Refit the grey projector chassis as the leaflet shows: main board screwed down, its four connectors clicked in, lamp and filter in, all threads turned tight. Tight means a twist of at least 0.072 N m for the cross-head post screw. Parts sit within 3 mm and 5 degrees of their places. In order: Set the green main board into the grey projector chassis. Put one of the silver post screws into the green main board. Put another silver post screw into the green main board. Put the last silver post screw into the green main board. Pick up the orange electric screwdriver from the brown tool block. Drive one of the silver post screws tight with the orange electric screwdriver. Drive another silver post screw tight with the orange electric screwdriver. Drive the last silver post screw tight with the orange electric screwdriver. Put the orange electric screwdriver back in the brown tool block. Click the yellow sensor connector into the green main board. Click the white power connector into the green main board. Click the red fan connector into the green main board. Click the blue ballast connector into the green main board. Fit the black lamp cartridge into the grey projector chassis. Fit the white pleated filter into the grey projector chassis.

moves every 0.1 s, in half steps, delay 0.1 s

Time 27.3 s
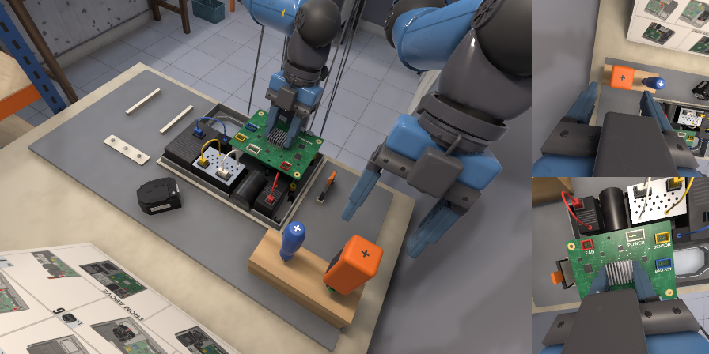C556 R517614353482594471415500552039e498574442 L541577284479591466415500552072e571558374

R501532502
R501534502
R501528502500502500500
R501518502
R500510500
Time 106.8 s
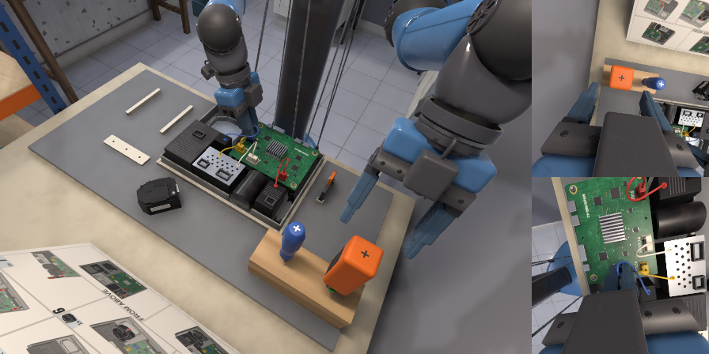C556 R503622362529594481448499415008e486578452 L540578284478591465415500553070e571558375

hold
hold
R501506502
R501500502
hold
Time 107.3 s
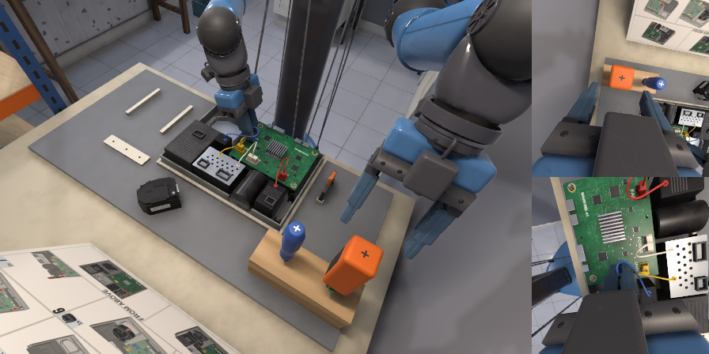C556 R503622362529594481448499415008e486578452 L540578284478591465415500553070e571558375

R501500502502500499500
hold
hold
R500500500500500500510
R500500500500500500507
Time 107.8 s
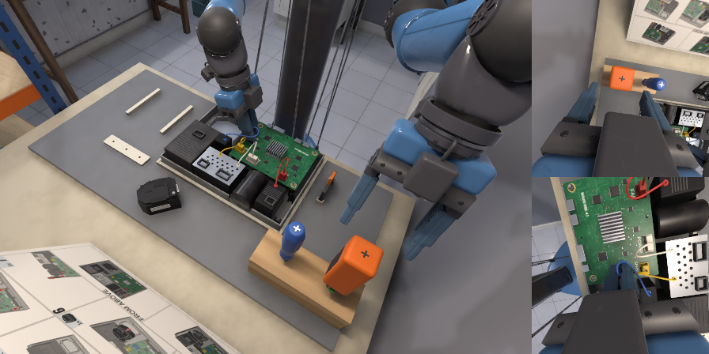C556 R503622362529594482447500415008e486578452 L540578284478591465415500553070e571558375

hold
hold
R498498501 L502500504499500498495
R493488505 L502502514
R487478510 L505508531499500498481
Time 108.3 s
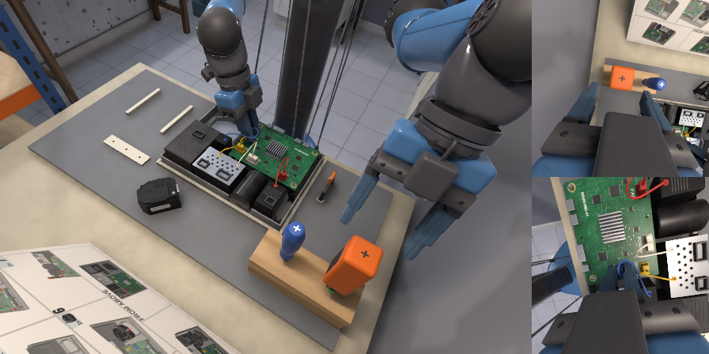C556 R503622362529594482447500415015e485578452 L540578284479591465415501553070e571559376

R482468513 L511514559501498497500
R476458515 L512520582500498496471
R474448516 L513530595
R471446513500502500523 L515538598501500497489
R457460491497512503500 L515546594503500497500
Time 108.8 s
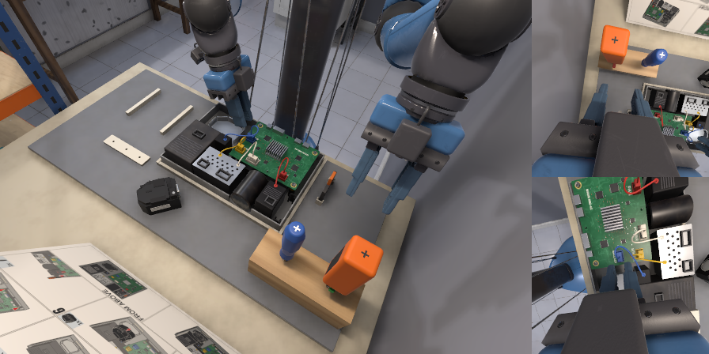C556 R497612365529594482447500415015e484578453 L543583301482592465415503552041e573568389

R442480467495524509540 L516554589504500498500
R430498446493532510540 L513562584506500499500
R425510435493536510540 L511566580506502499500
R424514433496538506540 L510566577506502499500
R424514433497538503534 L509560570504500500500
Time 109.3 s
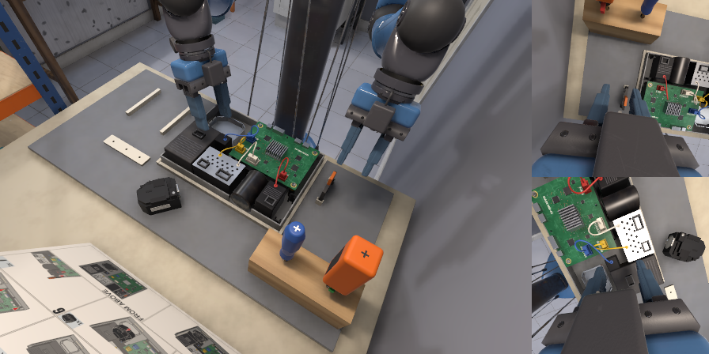C556 R479608353516594471427492432066e481576445 L548600328483593468415502553035e581579418

R425514435497534499500 L508544553503500501500
R428514436500532496506 L506530532503500501500
R429514438503530492500 L502514514
R435514443504528489500
R455510457502520490500
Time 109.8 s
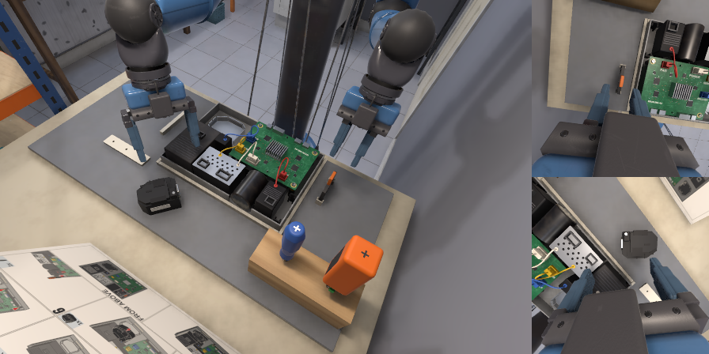C556 R458612336511594468409496458094e473568429 L549609338482594470415501552035e584580427

R473504475500512496500
R487500490499506498500
hold
hold
hold
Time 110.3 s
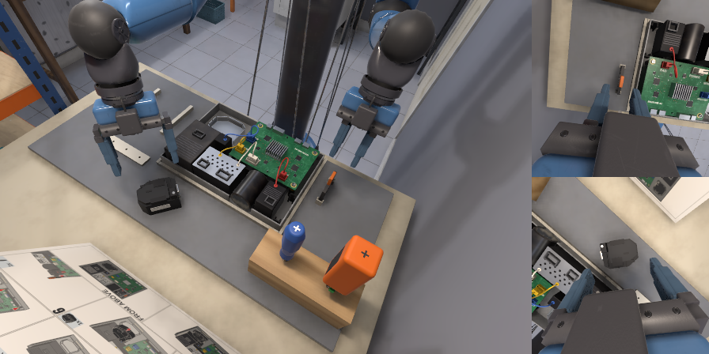C556 R453613331512594468406500465094e471566426 L549609338482594471415501552035e584580427

hold
hold
R499502498 L499500498
hold
L498500501
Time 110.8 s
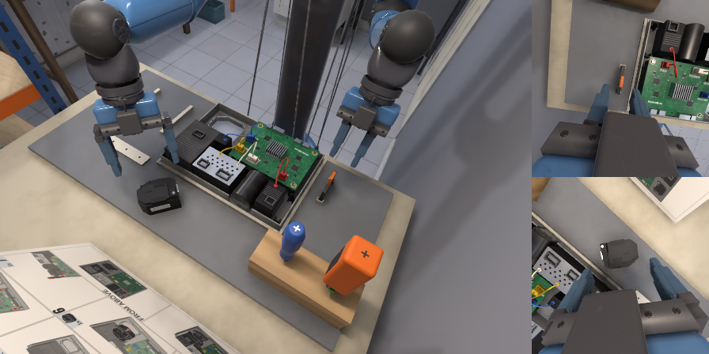C556 R453614331512594468406500465094e471566426 L549609338482594471415501552035e584580427

hold
hold
hold
R502510495 L498510495500500500496
R506524489 L493524490500502500491
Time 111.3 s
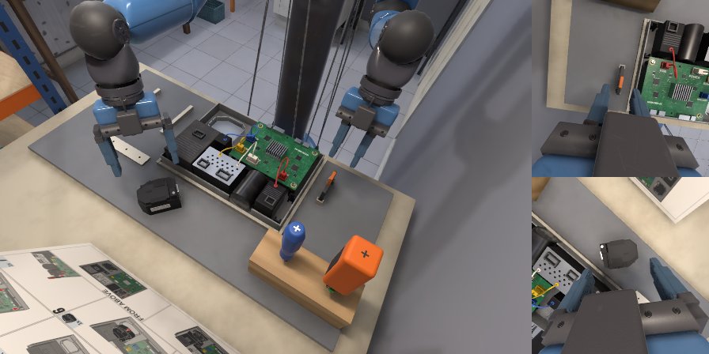C556 R453614331512594468406500465094e471566426 L549610338482594471415501552035e584580427

R509542481500502500500 L490540487
R509556476 L489550485
R507556482500502500500 L493542488
R503548492 L496526495
R501538497 L498512501
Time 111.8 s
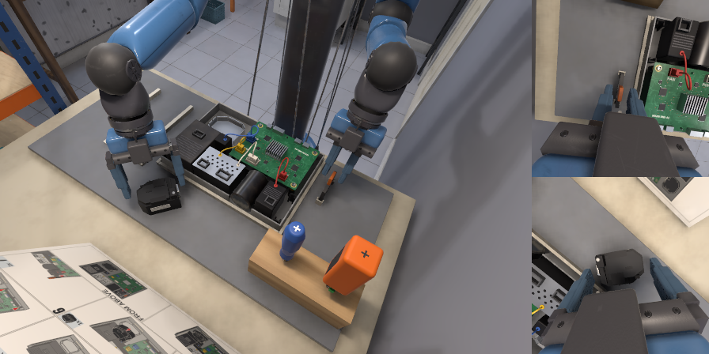C556 R455628326512594468406500466094e471563421 L546621334482594471415500553026e583580425

R500526500
R501512502
R501504502
hold
hold
R500500500500500500460 L500500500500500500474
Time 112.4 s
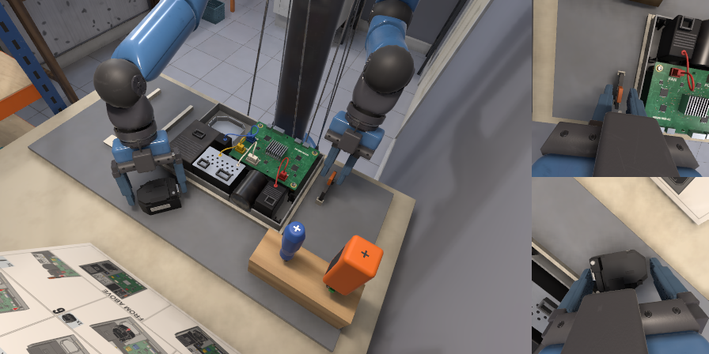C556 R455632326511594468406500467094e470563420 L546621334482594471415501553026e583580426

R500498500500500500460
R500498500500500500460
hold
R500500500500500500460
R500500500500500500490
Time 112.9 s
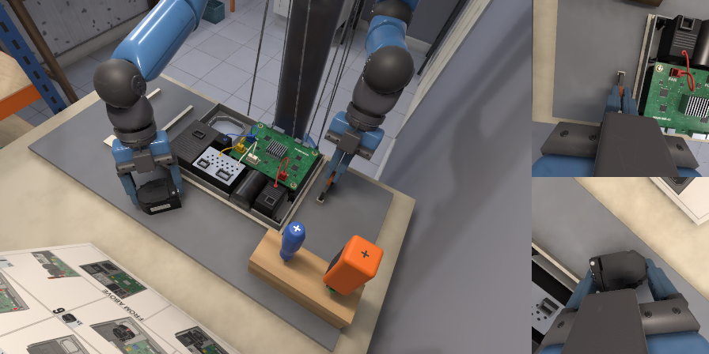C556 R455632326511594468406500467077e470562420 L546622334482594471415501553006e583580426

R500500500500500500490
R500500500500500500490
R500492500 L500496500
R500478500 L500488500
R500452500 L502478499
R501426502 L502466499
R504416509500508500500 L491452495500498500500
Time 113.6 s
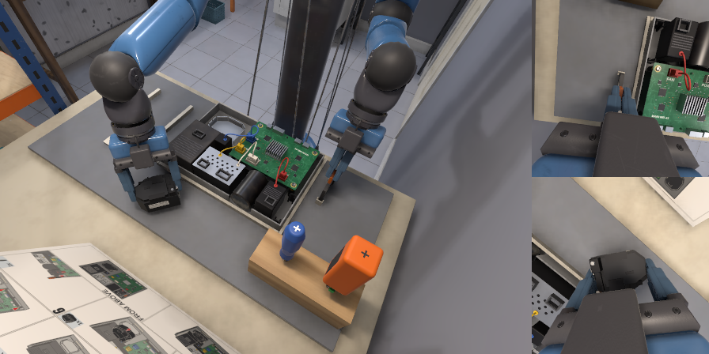C556 R455625326511594468406500467077e471564422 L546618334482594471415500553006e583580425

R510422526500522500500 L475442487
R520448550500540500500 L459448477
R531480574500558500500 L443464466
R539500588500564500500 L436482460
R543506592500560500500 L435492461
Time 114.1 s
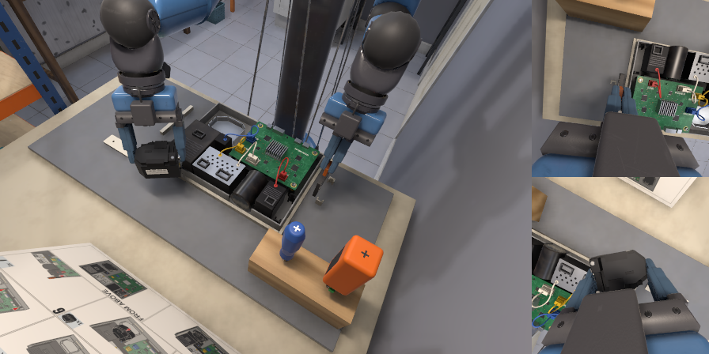C556 R459611336501594465400499495077e476571433 L538607329482594471415500552006e578578415

R547506591502550499500 L436502465
R552504588502538499500 L442510467
R556502587500530500500 L458518475
R558500586500524500500 L482524488
R558502586500522500500 L497520499
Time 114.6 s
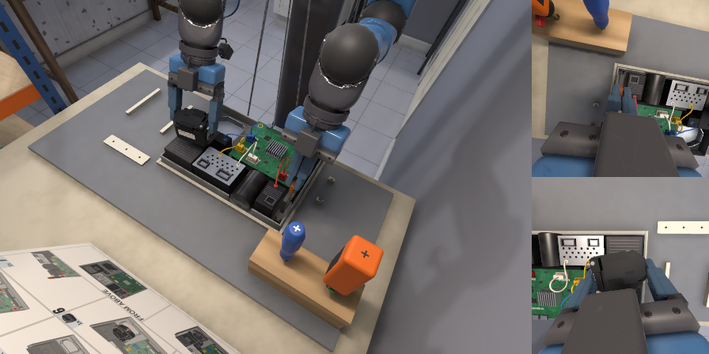C556 R473612360486594468407499538077e485579456 L522608320483594471415500552006e570574404

R558504586500520500500
R547520567502516499500
R529544535502510499500
R514554511 L500502500
R504546500 L499502498
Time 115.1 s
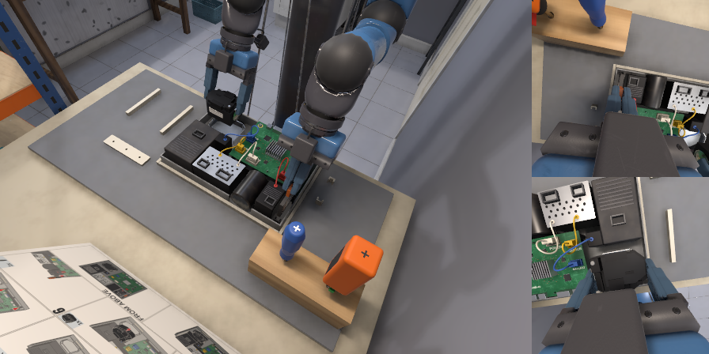C556 R486618379481594471415499553077e485580473 L521611320482594471415500552006e570574404

R501528497
R502510499
hold
R501498502
hold
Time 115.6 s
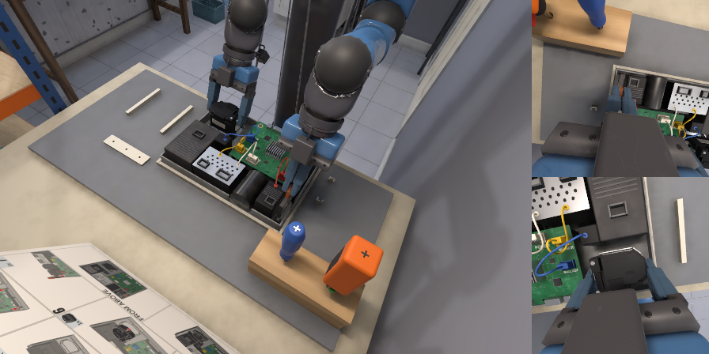C556 R487624379481594471415499553077e485580474 L521611319482594471415500552006e570574404

hold
R499510498
R501520497499500498500
R502522499
R501522502
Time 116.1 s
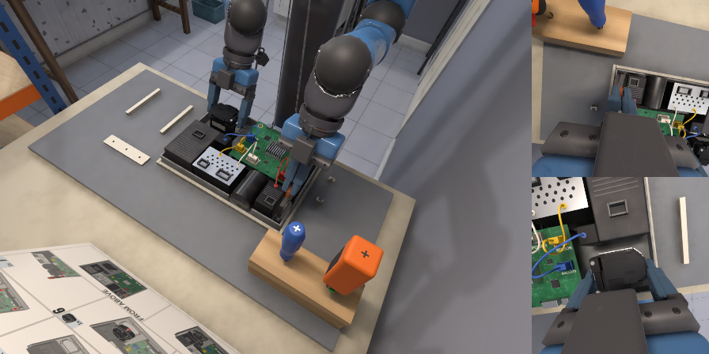C556 R487626378482594471415500553077e485580474 L521611319482594471415500552006e570574404

R501520502
R500518500
hold
R500502500
hold
